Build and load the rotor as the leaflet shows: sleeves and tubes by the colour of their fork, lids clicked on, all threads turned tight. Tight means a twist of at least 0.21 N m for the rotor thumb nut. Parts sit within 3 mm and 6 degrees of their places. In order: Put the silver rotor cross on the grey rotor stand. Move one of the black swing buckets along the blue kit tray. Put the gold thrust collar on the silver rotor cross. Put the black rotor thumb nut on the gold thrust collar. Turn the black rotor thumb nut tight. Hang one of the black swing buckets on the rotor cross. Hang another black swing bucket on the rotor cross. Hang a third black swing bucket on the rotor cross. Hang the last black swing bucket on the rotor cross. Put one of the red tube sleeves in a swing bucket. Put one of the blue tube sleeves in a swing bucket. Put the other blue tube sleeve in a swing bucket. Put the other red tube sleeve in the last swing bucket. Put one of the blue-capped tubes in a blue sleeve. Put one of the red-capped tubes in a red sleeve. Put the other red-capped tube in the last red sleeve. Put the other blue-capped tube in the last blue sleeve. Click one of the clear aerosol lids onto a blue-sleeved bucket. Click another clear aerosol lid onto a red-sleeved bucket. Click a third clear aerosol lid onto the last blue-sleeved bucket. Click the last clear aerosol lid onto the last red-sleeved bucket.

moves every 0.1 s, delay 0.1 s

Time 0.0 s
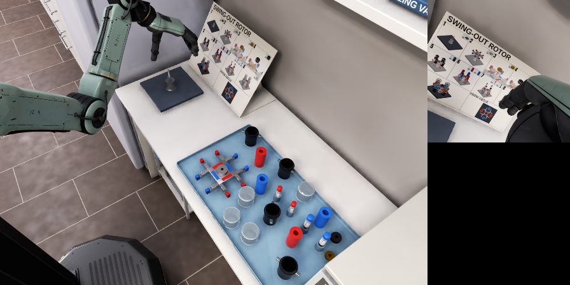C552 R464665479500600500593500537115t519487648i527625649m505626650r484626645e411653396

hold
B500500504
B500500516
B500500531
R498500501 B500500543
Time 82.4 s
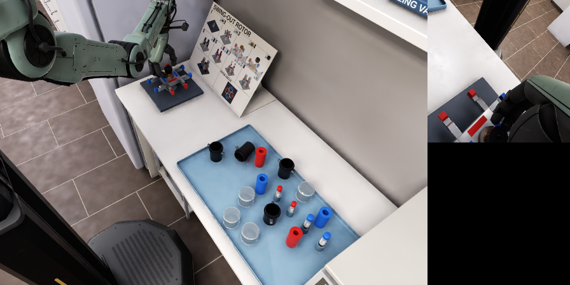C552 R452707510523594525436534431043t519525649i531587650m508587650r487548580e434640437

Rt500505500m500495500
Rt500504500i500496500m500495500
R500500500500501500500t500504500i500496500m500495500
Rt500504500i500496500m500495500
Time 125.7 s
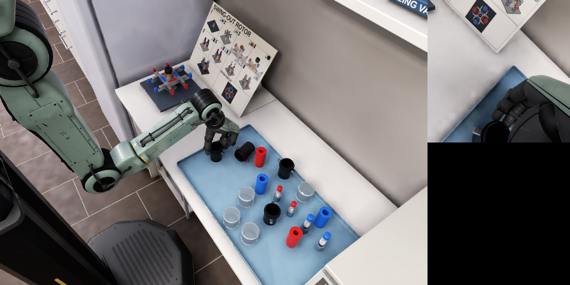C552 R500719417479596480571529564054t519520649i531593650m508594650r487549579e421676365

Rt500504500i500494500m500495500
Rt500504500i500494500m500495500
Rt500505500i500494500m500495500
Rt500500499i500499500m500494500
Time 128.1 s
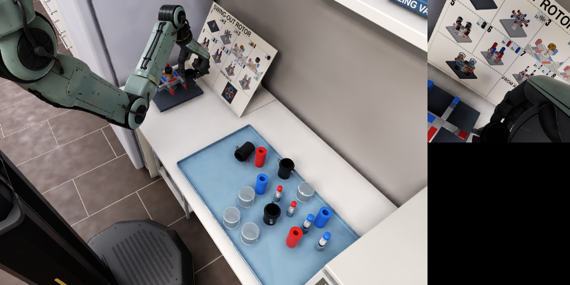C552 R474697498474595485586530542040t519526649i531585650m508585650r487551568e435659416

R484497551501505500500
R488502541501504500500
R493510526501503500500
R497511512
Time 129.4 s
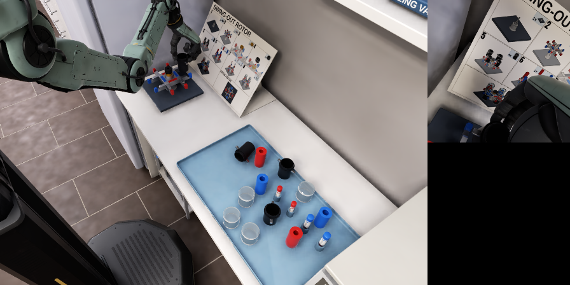C552 R467700520473595488588530536040t519526649i531585650m508585650r487551568e434648430

hold
R500501501502500499500
R500503501
R500508500501501500500
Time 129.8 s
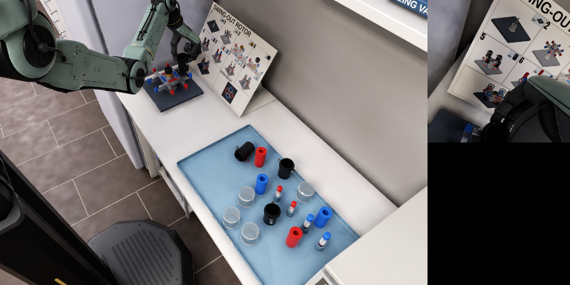C552 R467701520474596490589528537040t519526649i531585650m508585650r487551568e434649429

R500513500
R500519499
R500521500
R500520500
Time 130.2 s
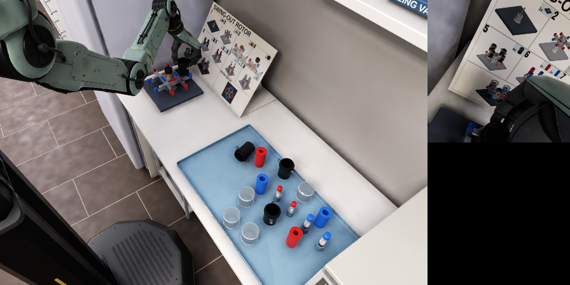C552 R467709520473596490589529536040t519526649i531585650m508585650r487551568e434649428

R500518500501500500500
R500515499
R500511499
R500505500
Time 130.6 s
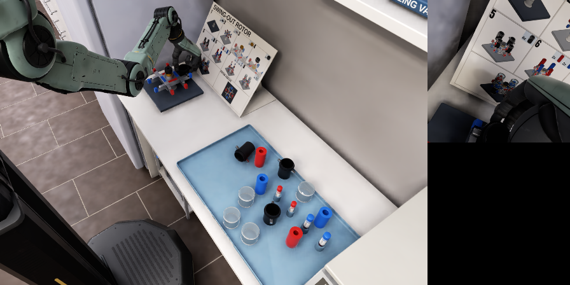C552 R467716520473596490589529536040t519526649i531585650m508585650r487551568e434650428

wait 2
Rt500507499i500496499m500497499
Rt500499500i500499500m500499500
Ri500501500m500501500
hold
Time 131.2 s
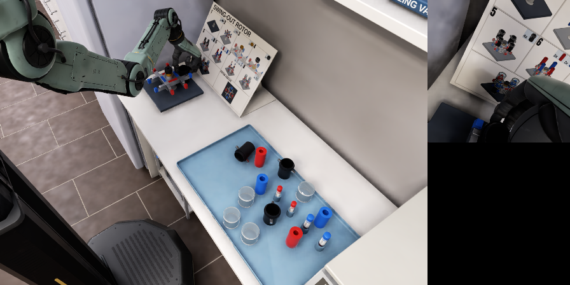C552 R467716520473596491589528536042t519524649i531585650m508585650r487551568e434650428

R500500500t500499500i500501500m500502500
Ri500501500
Rt500495500i500506500m500505500r500500501
Rt500492500i500509500m500508500r500498506
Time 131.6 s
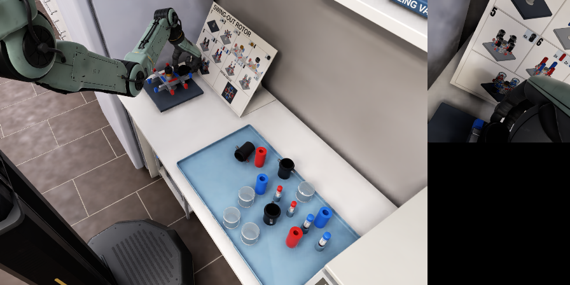C552 R467716520473596490589528536044t519523649i531586650m508587650r487551568e434650428

Ri500509500m500508500r500499506
R500500500r500499507
Rt500499500i500502500r500499506
Rr500499505
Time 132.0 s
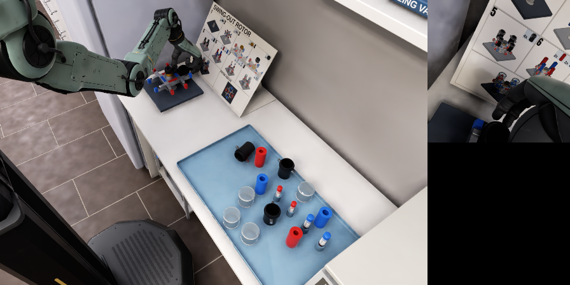C552 R467716520473596490589528536061t519516649i531596650m508596650r487550575e434650428

Rr500499503
hold
hold
R501499500
hold
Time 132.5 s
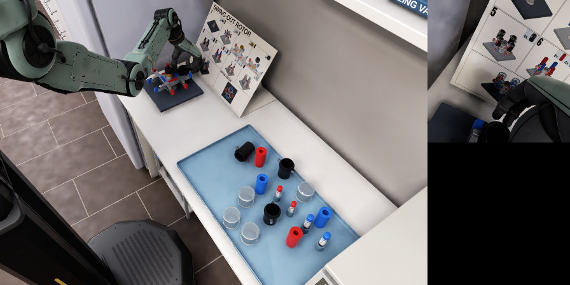C552 R467716521473596490589528536062t519516649i531597650m508597650r487548579e434650428

R502499501
R501494500
R500485500
R503479496499497499500
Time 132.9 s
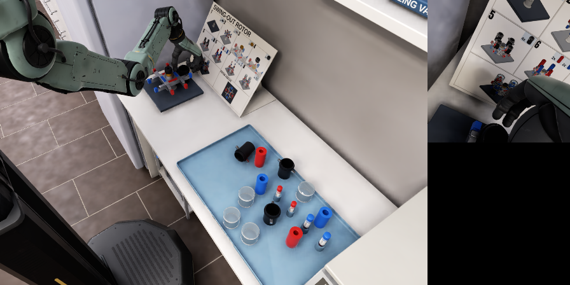C552 R467714521473596491589528536062t519516649i531597650m508597650r487548579e434650428

R510476491497491498500
R518481483496485497500
R524491475495478495500
R527500468494475494500
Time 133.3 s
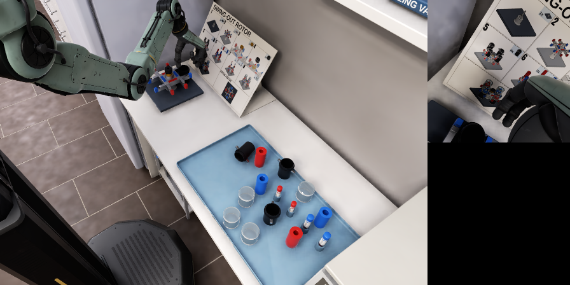C552 R475705513482596480580526554062t519516649i531597650m508597650r487548579e436653423

R527503466494474493500
R525504465495474492500
R524505463496474491500
R523505462496474491500
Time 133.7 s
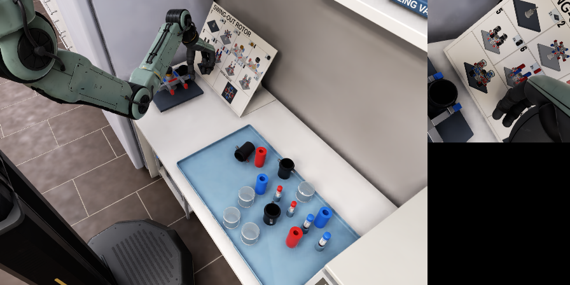C552 R488706497504596471556522580062t519516649i531597650m508597650r487548579e438661410

R522505460497474491500
R522505459498474491500
R521506456499474491500
R519505456500475491500
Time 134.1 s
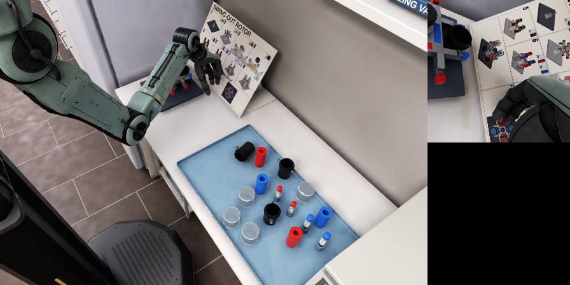C552 R497708481526593474527519594062t519516649i531597650m508597650r487548579e436668398

R518505456500476491500
R517505457500477491500
R516505458501478492500
R515505459502479493500
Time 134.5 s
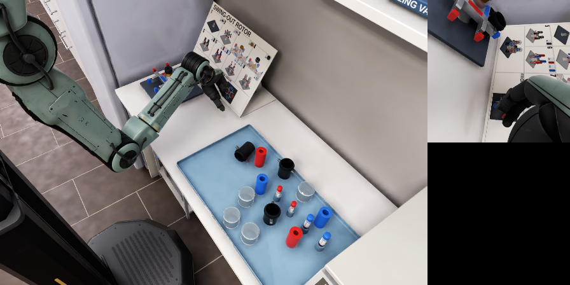C552 R506710463546588489493516599062t519516649i531597650m508597650r487548579e431674380

R514505459503480493500
R513505459503480493500
R512505458503480494500
R512505457503481494500
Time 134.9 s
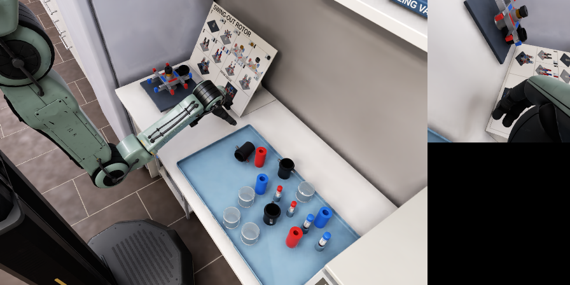C552 R513712443555582513461512591062t519516649i531597650m508597650r487548579e425676367

R513505457504481494500
R512505456504480495500
R512505455504480495500
R511506458504482496500
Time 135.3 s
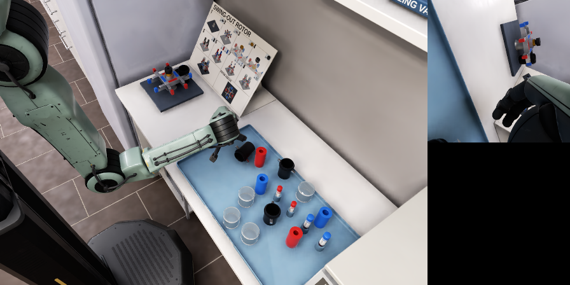C552 R519713424555575537436510576062t519516649i531597650m508597650r487548579e427676364

R509505465504485497500
R506503477502490499500
R503502490500496500500
hold
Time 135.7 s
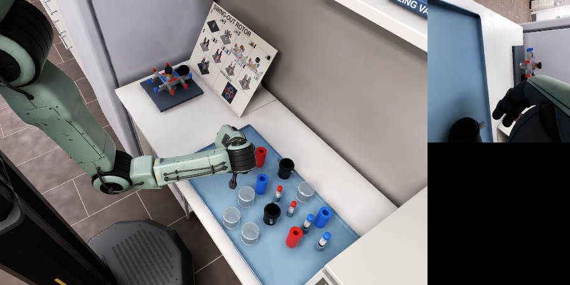C552 R521714414551571549425508566062t519516649i531597650m508597650r487548579e432675363

hold
R500500500499500500500
R500505500499500500500t500497500i500503500m500503500
R500515499499500500500t500495500i500505500m500505500
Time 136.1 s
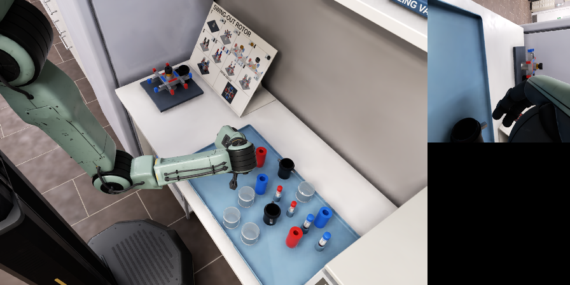C552 R521715414550572548425509565063t519515649i531597650m508597650r487548579e432675363

R500523499499500500500
R500524500499500500500
R500520500
R500515500
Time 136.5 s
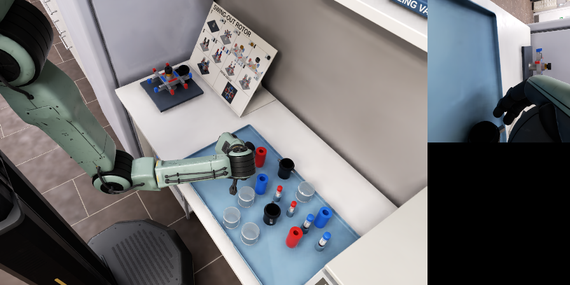C552 R521725414550572548425509565071t519511649i531601650m508601650r487548579e432675363

R500510499
R500505500
hold
hold
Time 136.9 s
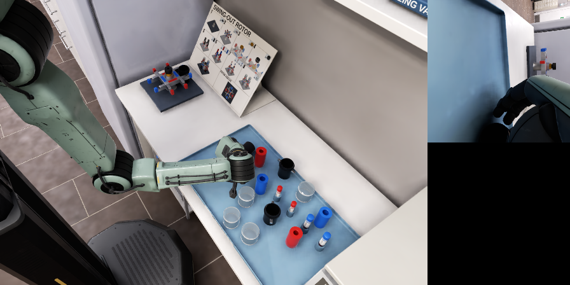C552 R521728414550572548425510565071t519511649i531601650m508601650r487548579e433675363

hold
hold
hold
R499499500
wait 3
Rt500504500i499498500m500497500
Rt500506500i499496500m500495500
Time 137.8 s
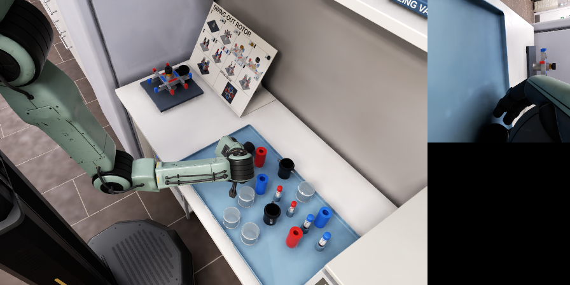C552 R521728414550572548425510565070t519512649i531601650m508601650r487548579e432675363

Ri500496500m500495500
Rt500504500i500496500m500495500
Rt500504500i500495500m500495500
Ri500495500m500495500
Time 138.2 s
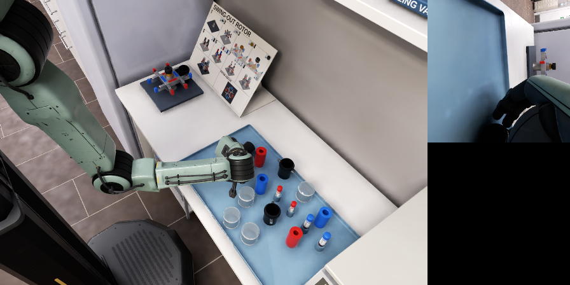C552 R521728414550572548425510565059t519517649i531596650m508595650r487548579e432675363

Rt500504500i500495500m500495500
Rt500504500i500494500m500495500
Rt500504500i500494500m500495500
Rt500504500i500494500m501495500
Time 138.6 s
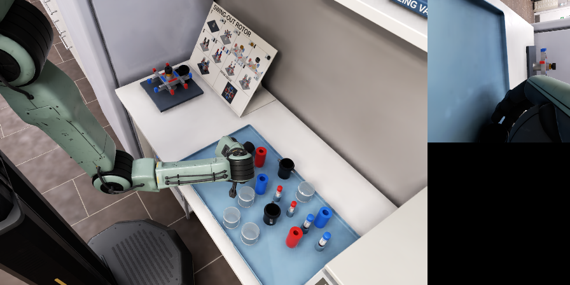C552 R521728414550572548425510565046t519522649i531588650m508588650r487548579e432675363

Rt500499500i500494500m501495500
Rt500503499i500498499m500499499
Rt501511499i500496499m499497499r500500498
Rt502519497i499494498m499495498r500500496
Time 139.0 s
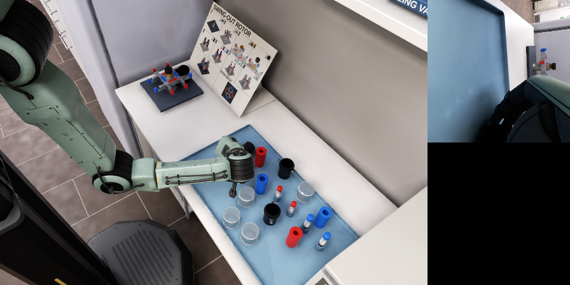C552 R521728414550572548425510565044t519522649i531585650m508585650r487548579e432675363

R500495500499501501500t502519497i499492499m500493498
R499485501497504503500t501518496i499490498m500490497r500500496
R499480503495508506500i499489498r500500497
R498484505492512509500r500500497
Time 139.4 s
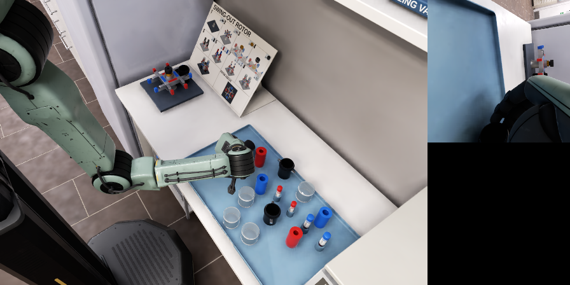C552 R521724414550575543427509568041t520525648i531585650m508585650r487548574e432675363

R498488506491514512500r500501497
R499491506491515513500
R500492506491515514500r500501497
R500493505492515515500
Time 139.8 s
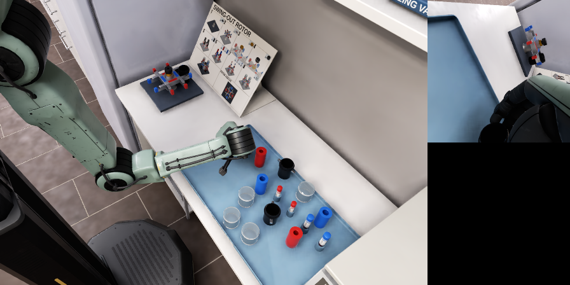C552 R520719416540590518445508583041t520525648i531585650m508585650r487549570e435675365

R500494505494516515500r500501498
R500495505494516515500
R500495505495515516500r500502499
R501495505496515516500
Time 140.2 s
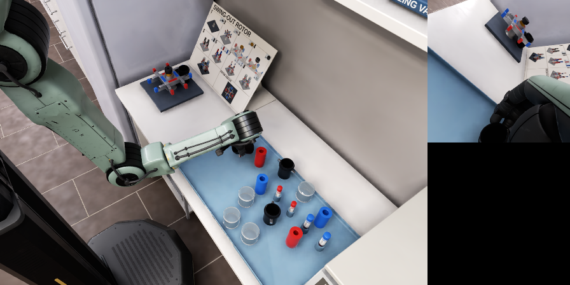C552 R519717417519598502465505593041t520525648i531585650m508585650r487551568e442673368

R501496504496515516500
R501495503497515516500
R500495503498515516500
R501496502499515516500
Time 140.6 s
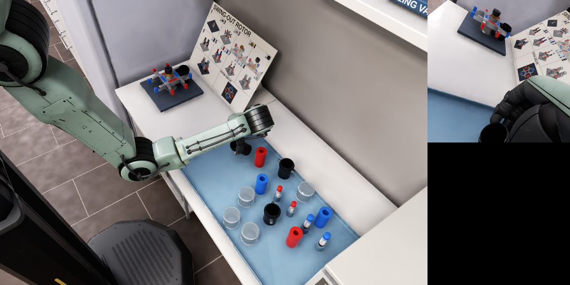C552 R518715418493600495486504599041t520525648i531585650m508585650r487552568e449670370

R501496502500515517500
R501496502502515517500
R500497502502515516500
R500497501503515516500
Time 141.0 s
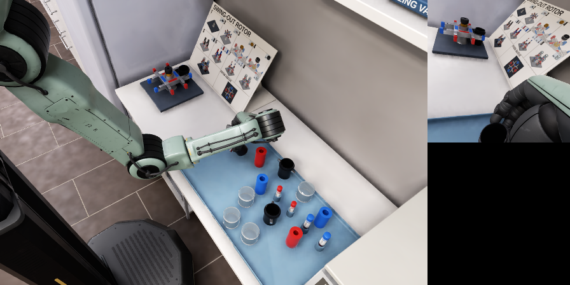C552 R517714420467594500509503600041t520525648i531584650m508585650r487552568e455668370

R500497501504515516500
R500498501505515516500
R500498501505515515500
R500498500506514514500
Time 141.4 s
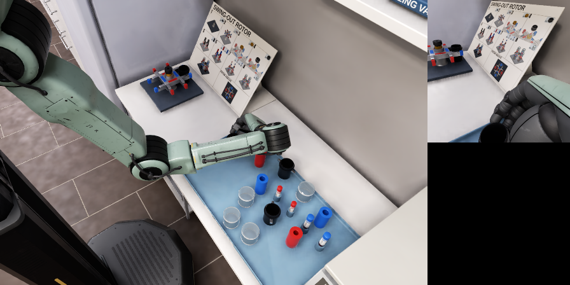C552 R516712421446583517531501595041t519525648i531584650m508585650r487552568e457668368

R499500500506511512500
R499504500504508508500
R499506500502505504500
hold
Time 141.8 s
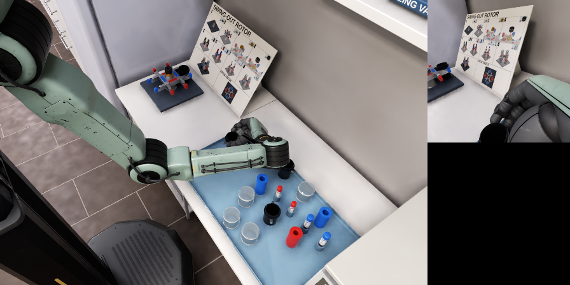C552 R516713421439574529543500590041t519525648i531584650m508584650r487552568e456668366

R500500500
R500499500500500500500
hold
R501503500502500501500
R501510499505500504500
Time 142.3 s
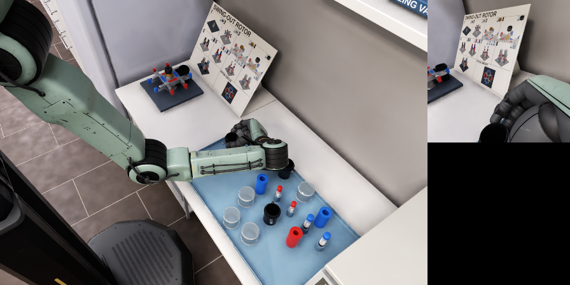C552 R516713421438573530544500590041t519525648i531584650m508584650r487552568e456668366

R501514498505500505500
R501514499503500503500
R501510500
R500504500
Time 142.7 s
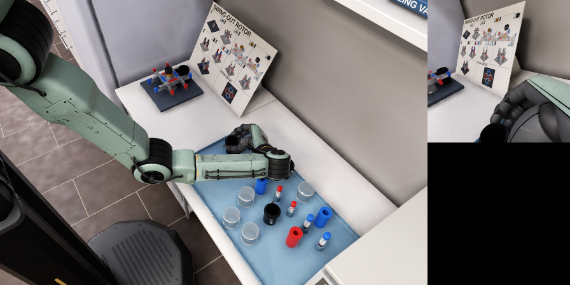C552 R516719421434567534544497590041t519525648i531584650m508584650r487552568e460666365

hold
hold
R500500500t501510499i499495499m500495499
Rt500501500i500499500m500499500
R500500500t500499500i500501500m500501500
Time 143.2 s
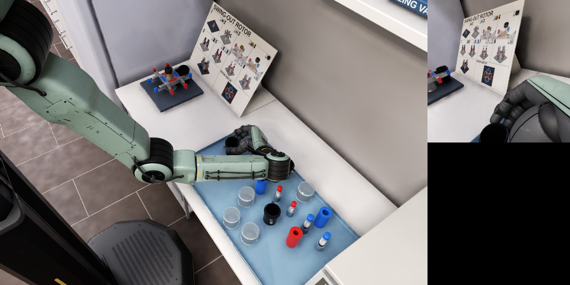C552 R516719421435567534544497590041t519524648i531585650m508585650r487552568e460666365

hold
Rt500500499i500501500m500501500
Rt500499500i500501500m500501500
Rt500496500i500505500m500505500
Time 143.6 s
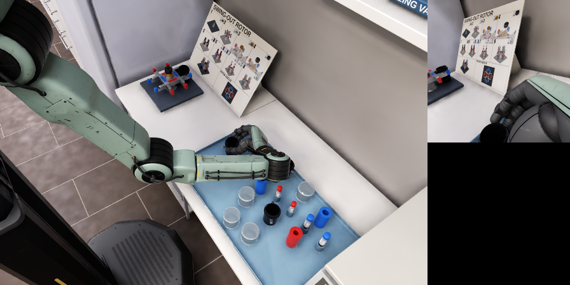C552 R516719421435568534544497590045t519522648i532586650m508586650r487552568e460666365

Rt500492500i499511499m500510499r500498505
Rt500491500i499512499m500513499r500499506
Rt500490500i500511500m500511500r500499506
Rt500491500i500508500m500509500r500499506
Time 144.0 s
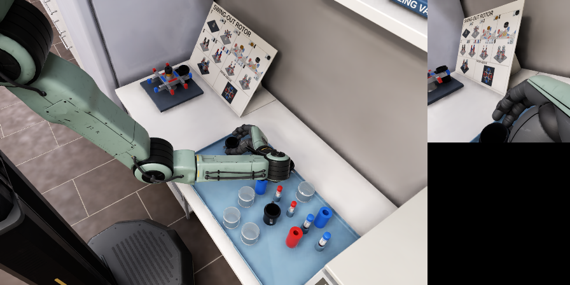C552 R516719421435568534544497590062t519515648i531597649m508596649r487550572e460666365

Rt500495500r500498505
Ri500502500m500502500r500499504
hold
Rr500500501
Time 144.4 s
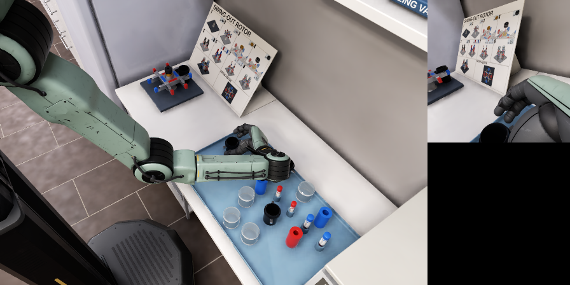C552 R516719421435568534544497590078t519507648i531605650m508605649r487549579e460666365

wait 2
R500499500
R500495500
R500486500
R499479500500498497500
R498478501500493491500
